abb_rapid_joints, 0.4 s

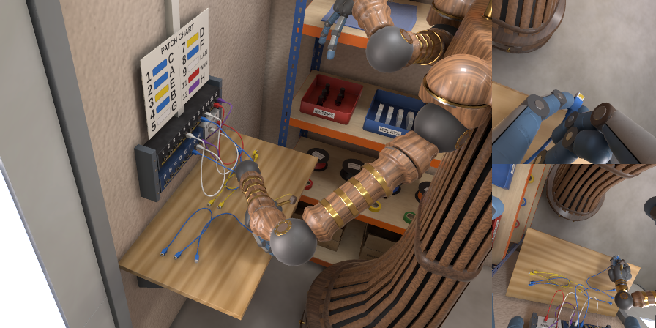R joints -72 103 57 136 -132 -113 -139, 356 -165 592, -20 14 -97, 43 90 5, 195, tips 0 -118 175, 118 0 175, 0 125 171, -125 0 171. L joints 55 65 -116 105 76 -99 41, 434 280 50, -47 21 -86, -82 26 51, 0, tips 0 -21 146, 14 0 182, 0 24 105, -14 1 182. Torso joints 479. Base. Camera 266 1226 1254, 22 -72 -66, -94 -34 5
T_ROB_R: MoveAbsJ [-72.0,103.0,56.9,136.0,-131.9,-113.4,-138.6], vmax, fine, tool0;
T_ROB_R: g_MoveTo 195.4;
T_ROB_R: Set_thumb [0.0,-117.7,174.7];
T_ROB_R: Set_index [117.6,0.3,174.9];
T_ROB_R: Set_middle [0.0,124.9,170.8];
T_ROB_R: Set_ring [-124.9,-0.1,171.1];
T_ROB_L: MoveAbsJ [54.5,65.1,-116.2,104.9,75.8,-98.6,41.4], vmax, fine, tool0;
T_ROB_L: g_MoveTo 0.0;
T_ROB_L: Set_thumb [0.0,-21.3,146.2];
T_ROB_L: Set_index [14.0,0.0,181.9];
T_ROB_L: Set_middle [0.0,23.9,104.8];
T_ROB_L: Set_ring [-13.9,0.5,182.0];
Set_torso [478.8];
Set_base [0.0,0.0,0.0];

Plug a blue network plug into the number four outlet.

T_ROB_R: MoveAbsJ [-72.0,103.1,56.9,135.9,-132.0,-113.4,-138.7], vmax, fine, tool0;
T_ROB_R: Set_thumb [0.0,-118.5,174.6];
T_ROB_R: Set_index [117.7,0.3,174.8];
T_ROB_R: Set_middle [0.0,124.4,171.2];
T_ROB_R: Set_ring [-124.9,-0.1,171.0];
T_ROB_L: MoveAbsJ [50.5,70.8,-116.0,109.3,78.0,-99.2,32.0], vmax, fine, tool0;
T_ROB_L: Set_thumb [0.0,-25.9,139.7];
T_ROB_L: Set_index [-0.5,0.1,174.1];
T_ROB_L: Set_middle [0.0,25.4,111.3];
T_ROB_L: Set_ring [0.5,0.4,174.2];
